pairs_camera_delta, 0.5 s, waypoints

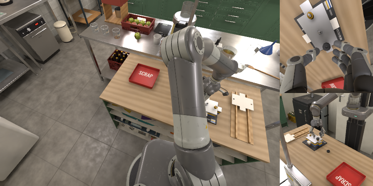R 424 24 855, 0 55 83, -79 51 -34, 42, tips 0 -34 176, 30 31 178, 0 32 178, -30 32 178. Base. Camera 1729, 0 -55 -83

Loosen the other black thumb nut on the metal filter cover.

position x=-1 y=+3 z=+5 rotation rx=+0.0 ry=+9.8 rz=+14.1 thumb thumb_x=+0 thumb_y=+0 thumb_z=+0 index index_x=+0 index_y=+0 index_z=+0 middle middle_x=+0 middle_y=+0 middle_z=-1 ring ring_x=+0 ring_y=+0 ring_z=+0 | base forward=+0 left=+0 turn_left=+0.0
